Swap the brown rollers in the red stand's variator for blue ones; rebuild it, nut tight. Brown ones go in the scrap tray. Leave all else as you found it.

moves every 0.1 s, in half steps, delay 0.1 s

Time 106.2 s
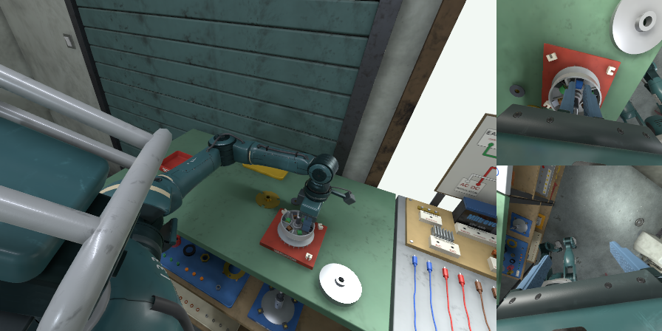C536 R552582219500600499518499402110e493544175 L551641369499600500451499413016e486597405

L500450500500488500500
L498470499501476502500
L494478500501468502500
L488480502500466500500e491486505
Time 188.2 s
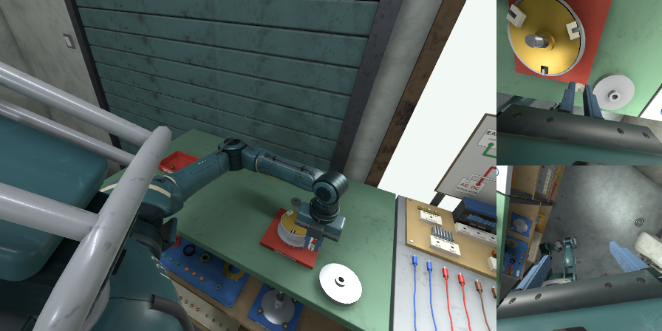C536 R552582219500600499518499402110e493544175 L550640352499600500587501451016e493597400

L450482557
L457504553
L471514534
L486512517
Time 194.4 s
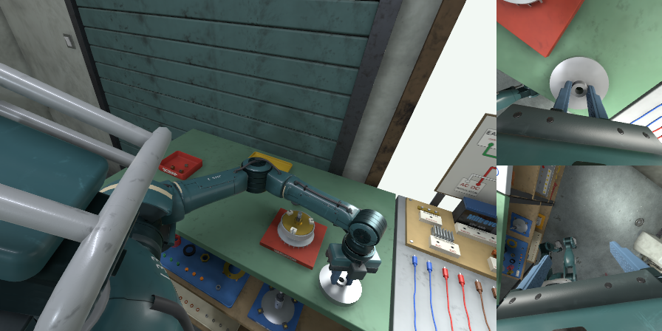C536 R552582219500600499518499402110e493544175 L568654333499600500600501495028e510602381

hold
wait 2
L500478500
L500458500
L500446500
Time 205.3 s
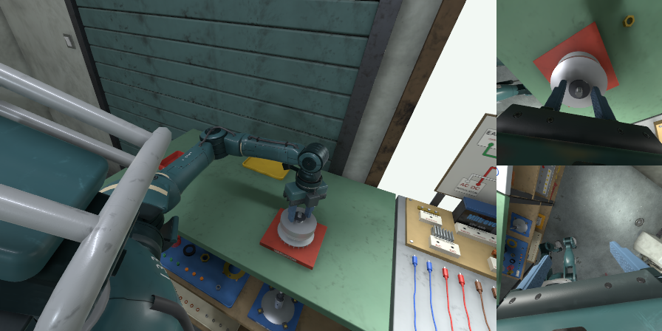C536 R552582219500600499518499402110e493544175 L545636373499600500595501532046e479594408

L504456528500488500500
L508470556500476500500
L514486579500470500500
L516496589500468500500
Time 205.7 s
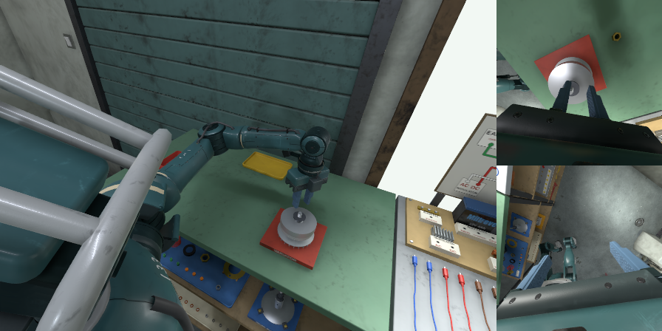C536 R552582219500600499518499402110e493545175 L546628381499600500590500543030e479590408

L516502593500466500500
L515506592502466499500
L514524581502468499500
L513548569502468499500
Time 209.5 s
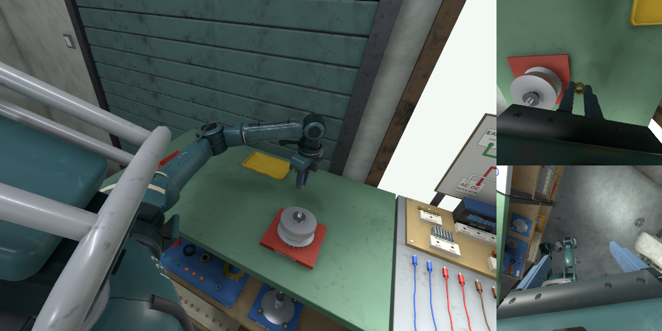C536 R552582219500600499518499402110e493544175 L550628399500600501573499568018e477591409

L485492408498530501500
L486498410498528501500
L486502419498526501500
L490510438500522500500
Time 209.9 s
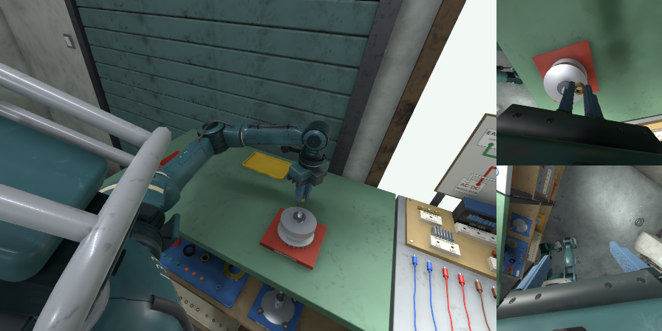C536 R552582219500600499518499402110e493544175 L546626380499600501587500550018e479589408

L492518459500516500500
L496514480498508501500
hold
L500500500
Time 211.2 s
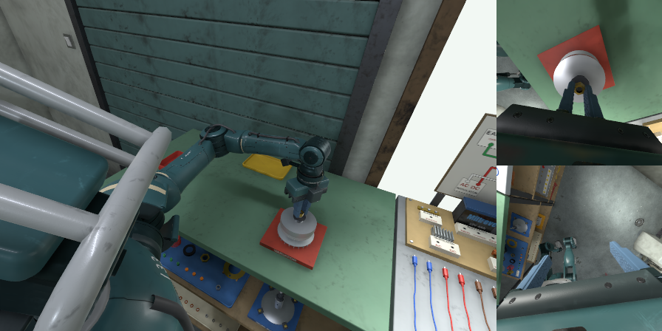C536 R552582219500600499518499402110e493544175 L545632373499600500591501542018e480591408

L500504500
hold
hold
L500504500500544500500
L500504500500588500500
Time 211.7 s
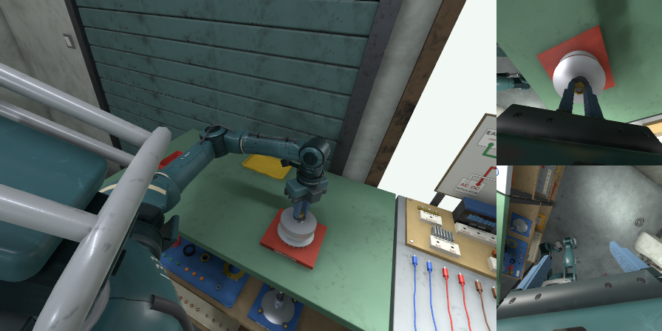C536 R552582219500600499518499402110e493544175 L545632373499600500593500538018e480592408

L500504500501604502500e500498500
L500504500501604502500
L500504500500604500500
L500504500500604500500
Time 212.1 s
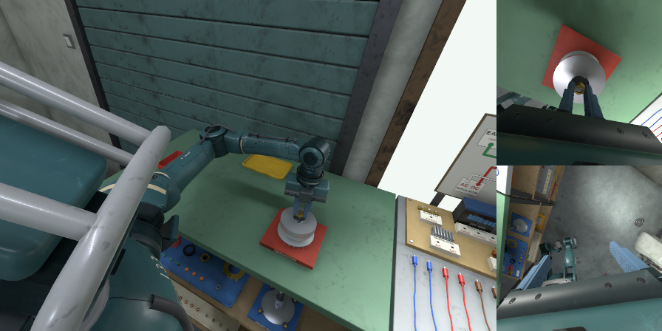C536 R552582219500600499518499402110e493544175 L544632373499600500593501464018e480592408

L500504500501606502500
L500504500501604502500e500500500
L500504500500604500500
L500504500500604500500
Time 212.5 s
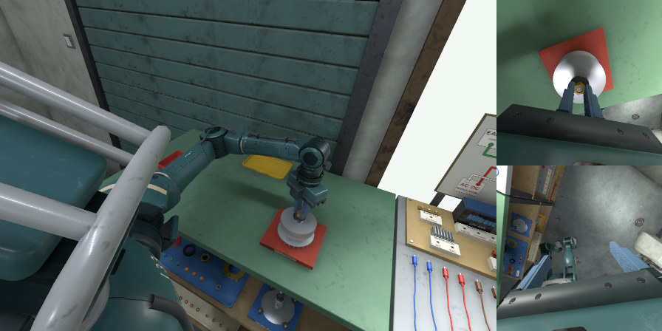C536 R552582219500600499518499402110e493544175 L544632373499600500540500409018e480593408

L500504500501604502500
L500504500502604501500e500500500
L500504500500606500500
L500504500501606502500
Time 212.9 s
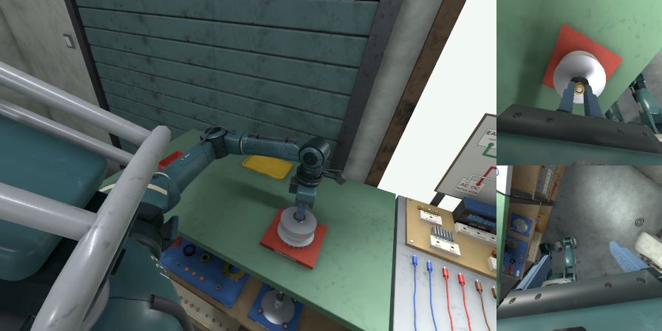C536 R552582219500600499518499402110e493544175 L544632373499600500464500407018e480593408

L500504500501604502500
L500504500500604500500e498498501
L500504500500604500500
L500504500501604502500
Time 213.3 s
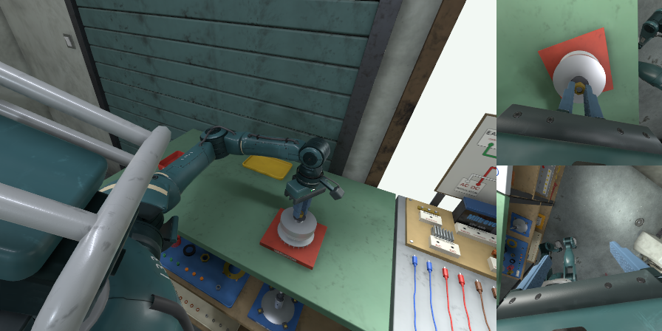C536 R552582219500600499518499402110e493544175 L544632373500600500409500459018e480593408

L500504500501604502500
L500504500500604500500
L500504500500606500500e498496501
L500504500501606502500
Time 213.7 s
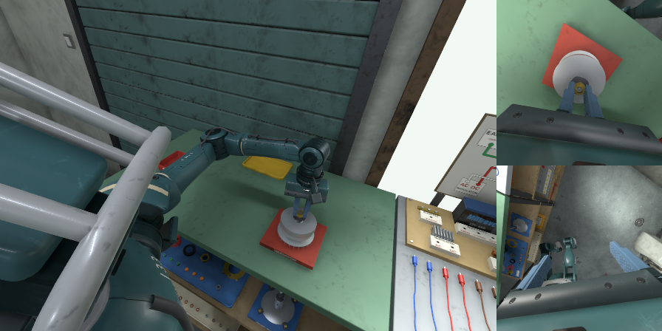C536 R552582219500600499518499402110e493544175 L545632373500600500406500535018e480594408

L500504500501604502500
L500504500501604502500
L500504500500604500500
L500504500500604500500
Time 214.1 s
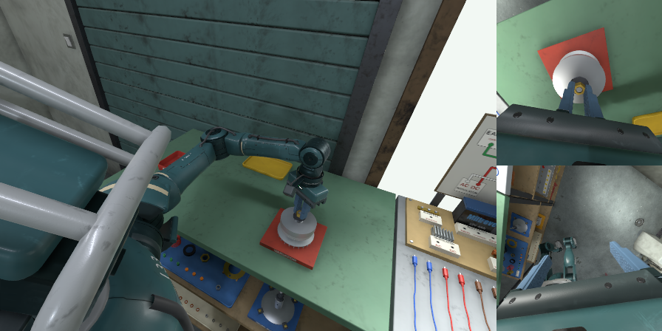C536 R552582219500600499518499402110e493544175 L545633373499600500458499591018e480594408

L500506500501604502500e498498501
L500506500501598502500
L500504500500560500500
L500504500500522500500
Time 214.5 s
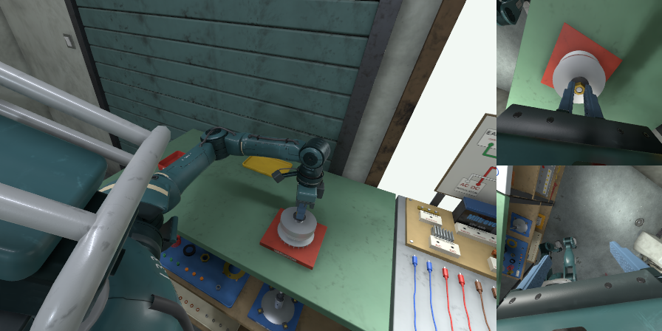C536 R552582219500600499518499402110e493544175 L545633373499600500528500596018e480594408

hold
hold
L500504500500500500510
hold
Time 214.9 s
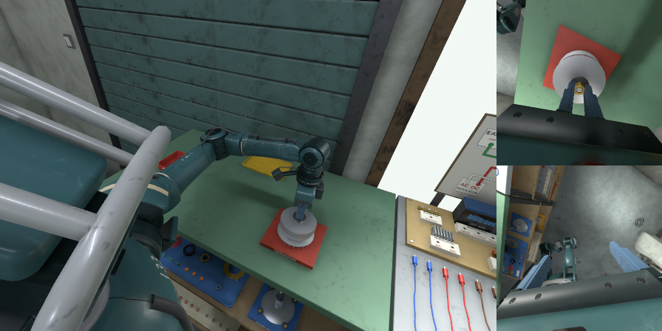C536 R552582219500600499518499402110e493544175 L545633373499600500532500595018e480594408

hold
L500500500
L500500500500492500500
L500500500500456500500
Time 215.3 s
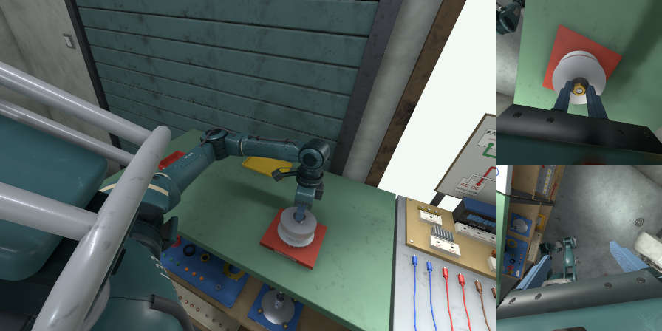C536 R552582219500600499518499402110e493544175 L544633373499600500531500595028e480594408

L500498500500416500500
L500498500500398500500
L500498500500394500500e498494501
L500498500500392500500
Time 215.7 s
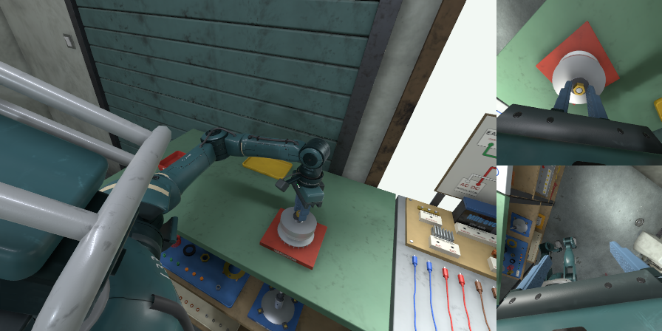C536 R552582219500600499518499402110e493544175 L544633373499600500471500596028e480595408

L500498500500392500500
L500500500500394500500
L502500499500394500500e498496501
L500500500500392500500
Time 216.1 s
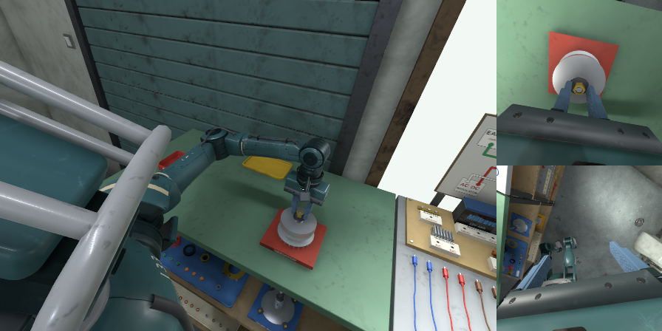C536 R552582219500600499518499402110e493544175 L545633373499600500411499545028e480594408

L500500500500392500500
L500500500500394500500
L500500500500394500500e498494501
L500500500500394500500
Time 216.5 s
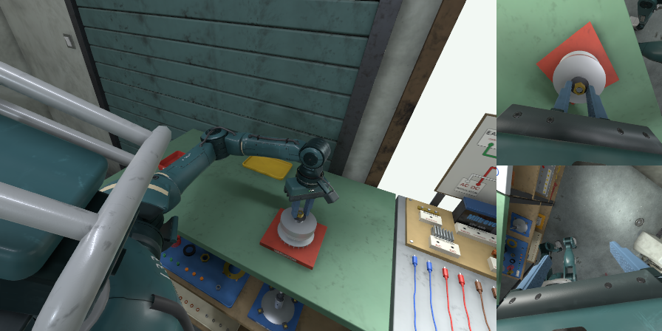C536 R552582219500600499518499402110e493544175 L545633373499600500406499467028e480594408

L500500500500394500500
L500500500500394500500
L500500500500394500500e498494501
L500500500500392500500
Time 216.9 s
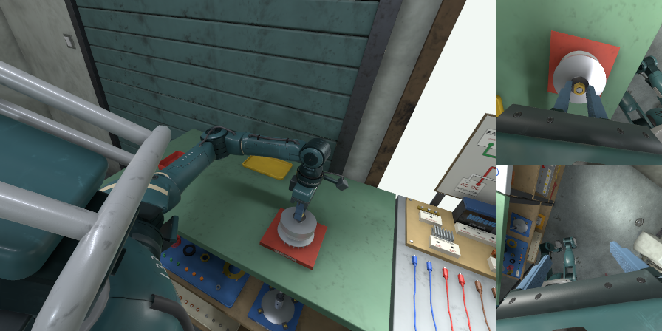C536 R552582219500600499518499402110e493544175 L545633373499600500459500409028e480593408

L500500500500394500500
L500500500500394500500
L500500500500394500500
L500500500499392498500e496492501
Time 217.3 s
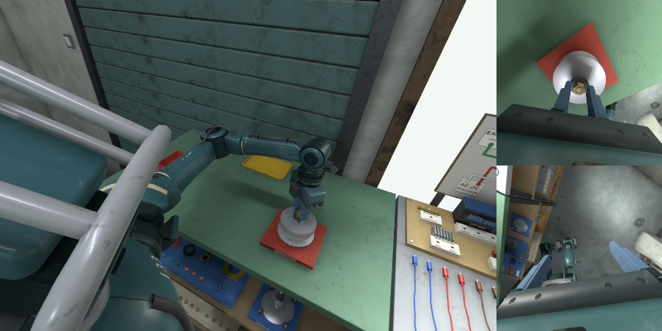C536 R552582219500600499518499402110e493544175 L545633373499600500537501407028e480593408

L500500500499392498500
L498500501500394500500
L500500500500394500500
L502500499500394500500
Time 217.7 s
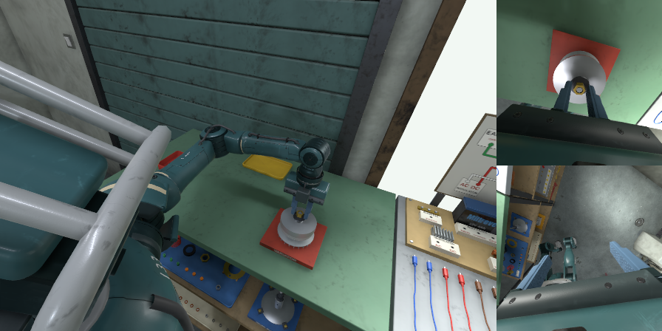C536 R552582219500600499518499402110e493544175 L544633373499600500593501463028e480592408

L500500500500402500500
L500500500500438500500e498496501
hold
L500500500
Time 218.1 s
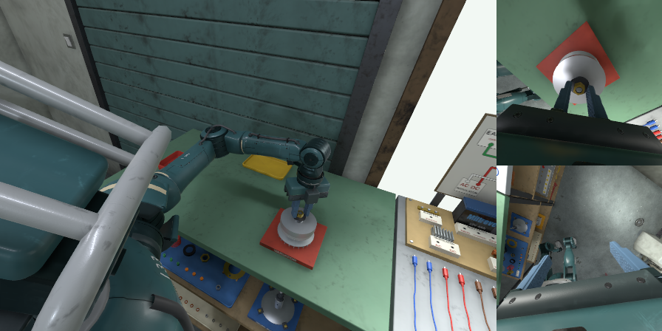C536 R552582219500600499518499402110e493544175 L545633373499600500598501519028e480592408

L500500500500500500472
hold
L500500500
hold
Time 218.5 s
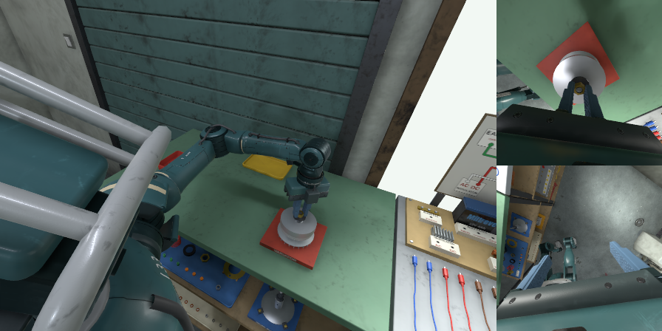C536 R552582219500600499518499402110e493544175 L544633373499600500598501520018e480592408

L500500500500508500500
L500500500500544500500
L500500500500584500500
L500500500500604500500
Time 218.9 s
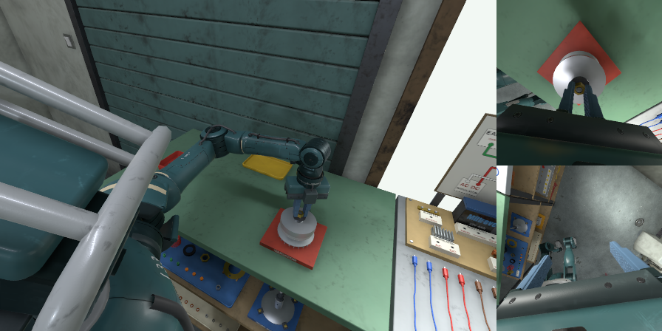C536 R552582219500600499518499402110e493544175 L544633373499600500600501497018e480592408

L500500500500606500500e498496501
L500500500500606500500
L500500500500606500500
L500500500500606500500
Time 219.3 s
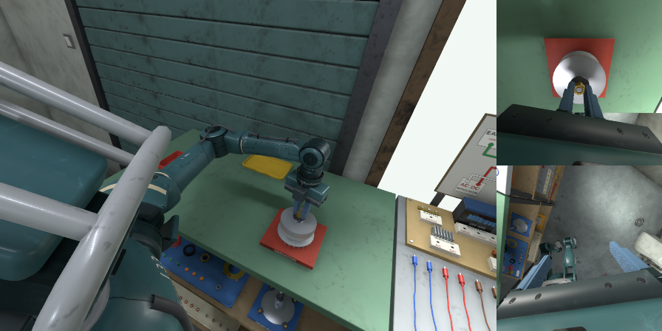C536 R552582219500600499518499402110e493544175 L544633373499600500567501426018e480592408

L500500500500606500500
L500500500501608502500e500500500
L500500500501606502500
L500500500500608500500
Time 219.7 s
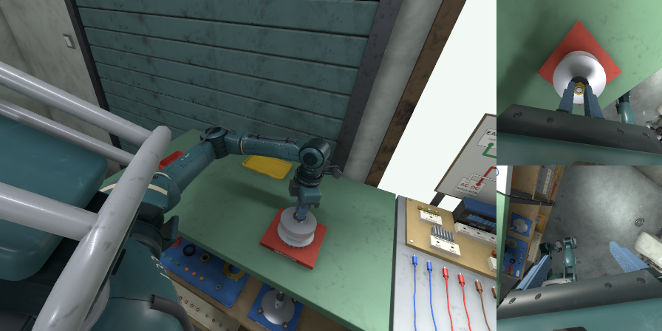C536 R552582219500600499518499402110e493544175 L544633373499600500493500400018e480593408

L500500500500606500500e498496501
L500500500501606502500
L500502500501608502500
L500502500500608500500
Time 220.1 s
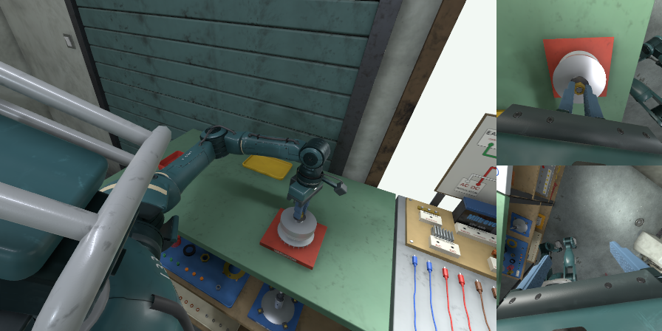C536 R552582219500600499518499402110e493544175 L544633373499600500424499436018e480593408

L500502500500608500500
L500502500500606500500
L500502500500606500500e498496501
L500502500500606500500
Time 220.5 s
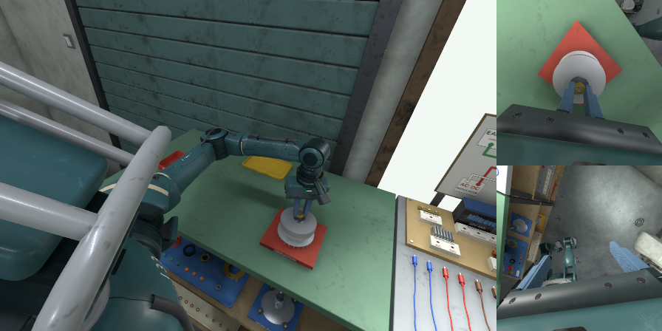C536 R552582219500600499518499402110e493544175 L545633373499600500401499511018e480594408

L500502500500606500500
L500502500502608501500
L500502500502608499500
L500502500500606500500
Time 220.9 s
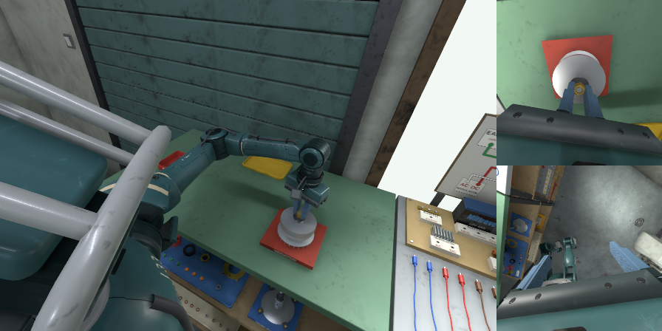C536 R552582219500600499518499402110e493544175 L545633373499600501439499579018e480594408

L500502500501606502500e498498501
L500502500501608502500
L500502500501598502500
L500502500500562500500
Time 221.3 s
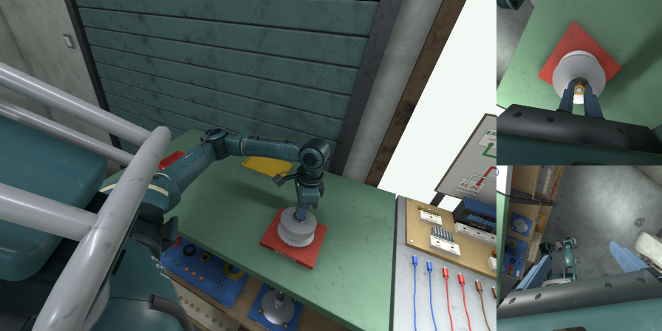C536 R552582219500600499518499402110e493544175 L545633373499600501515499599018e480594408

L500502500500522500500
hold
hold
L500500500500500500510
hold
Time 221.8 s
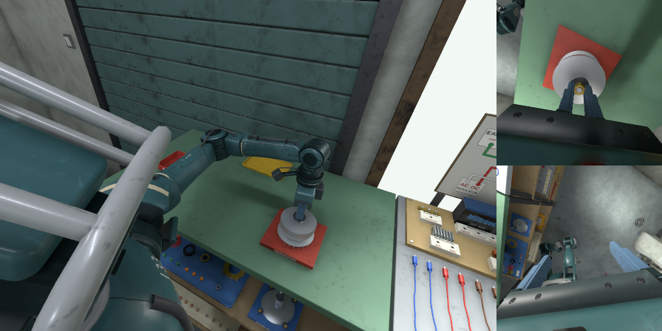C536 R552582219500600499518499402110e493544175 L545633373499600501532500595018e480595408

hold
L500500500
L500500500500474500500
L500500500500432500500e498494501
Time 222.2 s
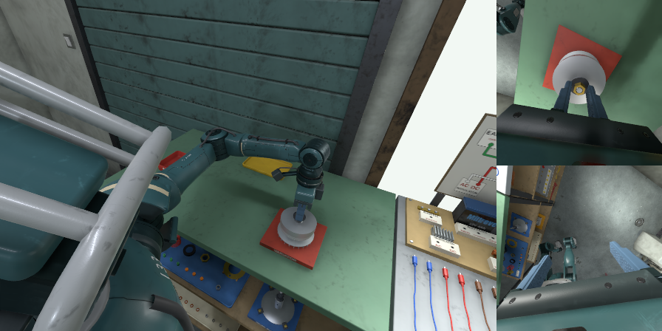C536 R552582219500600499518499402110e493544175 L544633373499600501533500595028e480595408

L500500500500404500500
L500500500500396500500
L500500500500394500500
L500500500499392498500e498496501
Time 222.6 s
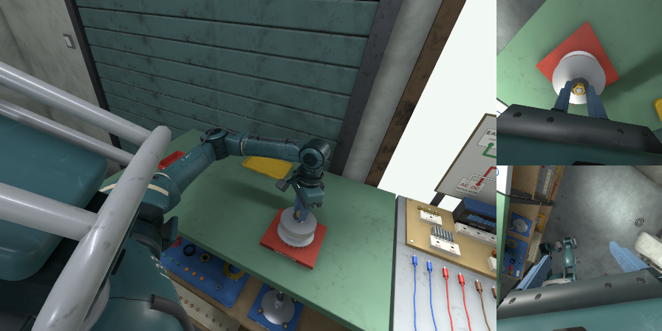C536 R552582219500600499518499402110e493544175 L544633373499600501471499596028e480594408

L500500500499392498500
L500500500500394500500
L500500500500394500500
L500500500500392500500e498496501
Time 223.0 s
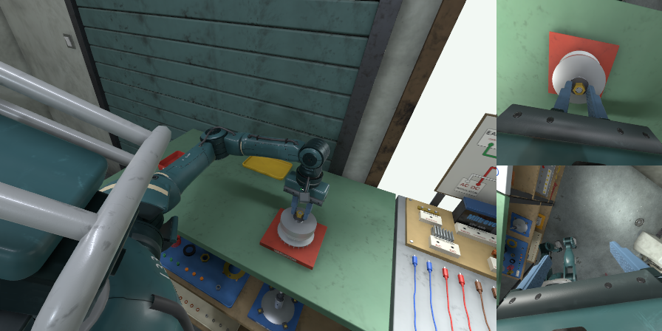C536 R552582219500600499518499402110e493544175 L544633373499600500411499545028e480594408

L500500500500394500500
L500500500500394500500
L500500500500394500500
L500500500500394500500e498494501
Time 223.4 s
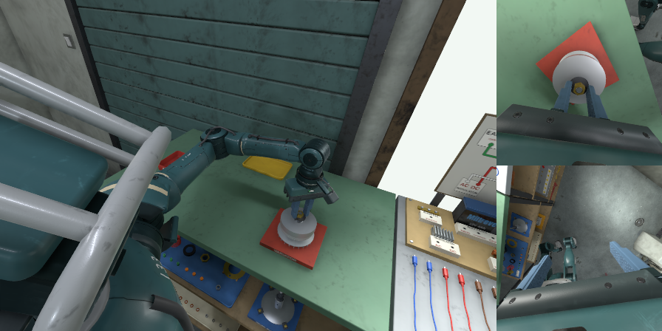C536 R552582219500600499518499402110e493544175 L544633373499600501406500466028e480594408

L500500500500394500500
L500500500499394498500
L500502500500392500500
L500500500500394500500e498494501
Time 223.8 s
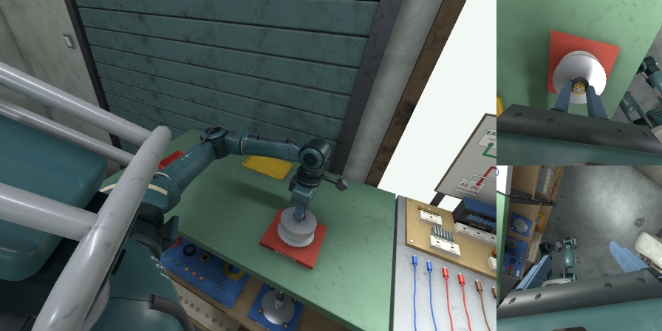C536 R552582219500600499518499402110e493544175 L544633373499600501459500409028e480593408

L500498500500394500500
L500500500499394498500
L500500500499392498500
L500500500500394500500
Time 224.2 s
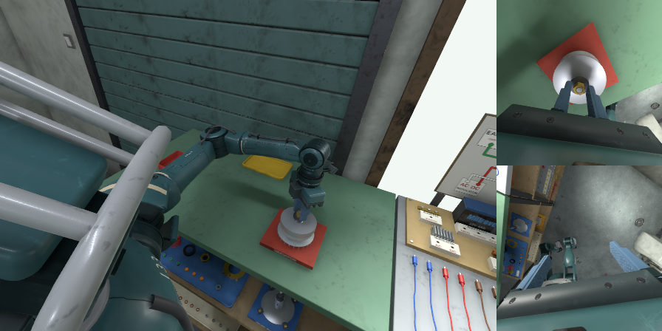C536 R552582219500600499518499402110e493544175 L545633373499600501537501407028e480593408

L500500500500394500500e498494501
L500500500500392500500
L500500500499394498500
L500500500499394498500
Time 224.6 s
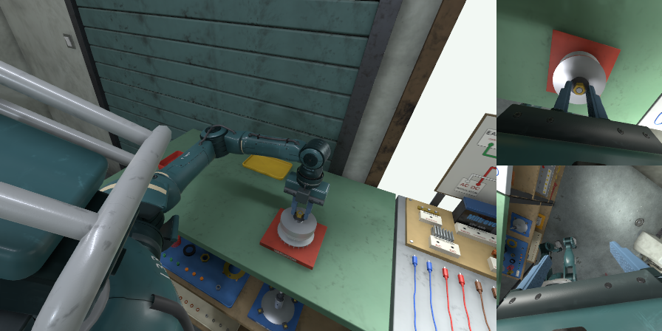C536 R552582219500600499518499402110e493544175 L544633373499600501593501463028e480592408

L500500500500416500500
L500500500500460500500
hold
L500500500
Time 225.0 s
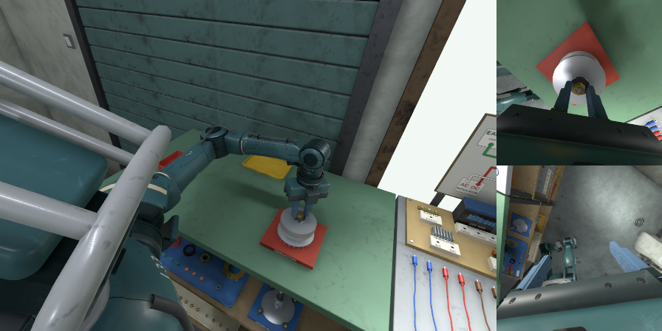C536 R552582219500600499518499402110e493544175 L545633373499600501598501519028e480592408

L500500500500500500472
hold
hold
hold
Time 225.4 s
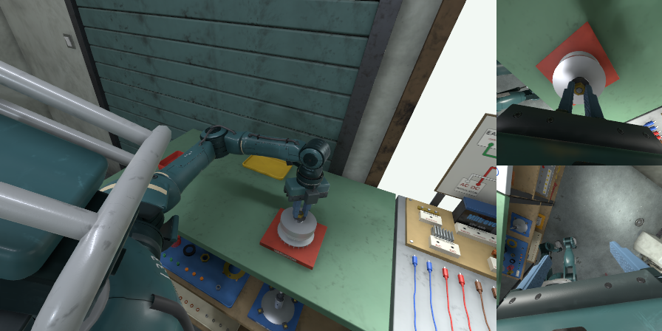C536 R552582219500600499518499402110e493544175 L544633373499600501598501520019e480592408

hold
hold
L500500500500524500500e498496501
L500500500500568500500
L500500500500596500500
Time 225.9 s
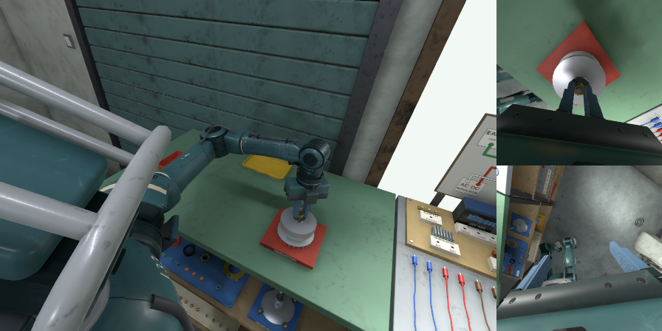C536 R552582219500600499518499402110e493544175 L544633373499600501600501506018e480592408

L500500500500604500500e498498501
L500500500501606502500
L500500500501608502500
L500500500501606502500
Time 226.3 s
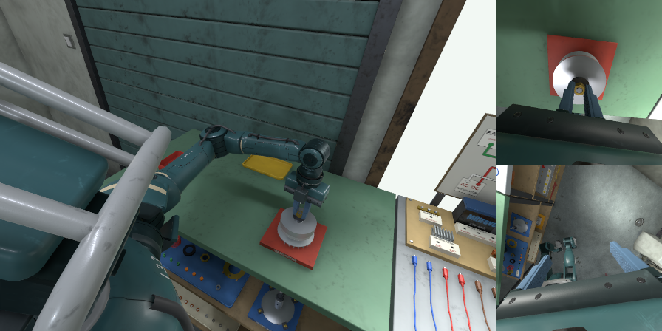C536 R552582219500600499518499402110e493544175 L545633373499600501574501433018e480592408

L500500500501606502500
L500500500501606502500e500498500
L500500500501606502500
L500500500501606502500
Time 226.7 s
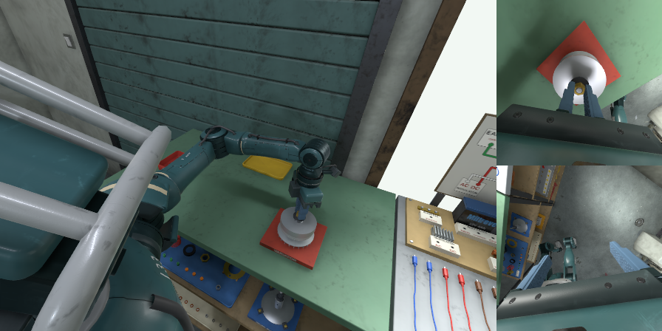C536 R552582219500600499518499402110e493544175 L545633373499600500503500400018e480593408

L500500500501606502500
L500500500500606500500e498498501
L500500500500608500500
L500500500500606500500
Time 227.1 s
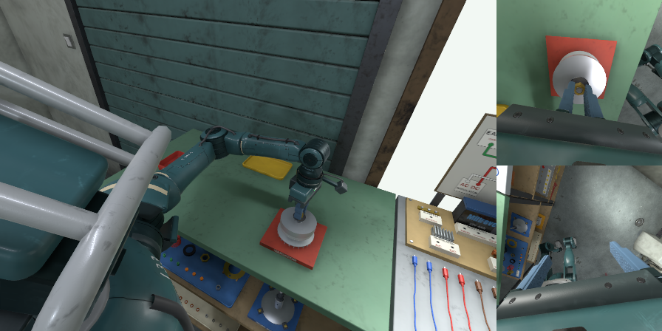C536 R552582219500600499518499402110e493544175 L545633373499600500430500428018e480593408

L500500500500606500500
L500500500502608499500
L500500500500608500500e498496501
L500500500501606502500
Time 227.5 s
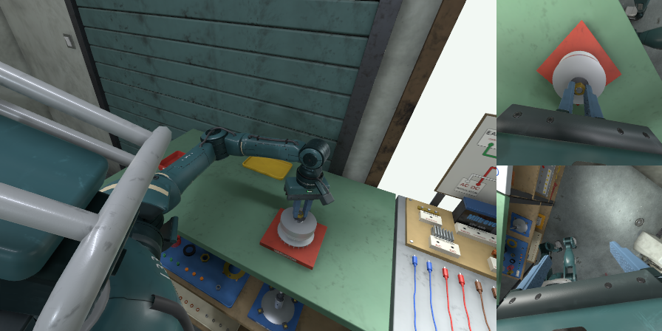C536 R552582219500600499518499402110e493544175 L545633373499600500400499501018e480594408

L500500500502606501500
L500500500500608500500
L500500500500608500500
L500500500500606500500e498496501
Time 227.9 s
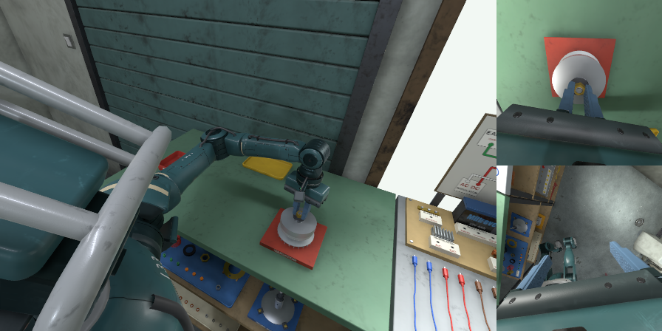C536 R552582219500600499518499402110e493544175 L544633373499600500432499573018e480594408

L500500500500606500500
L500500500501606502500
L500500500501606502500
L500500500500582500500
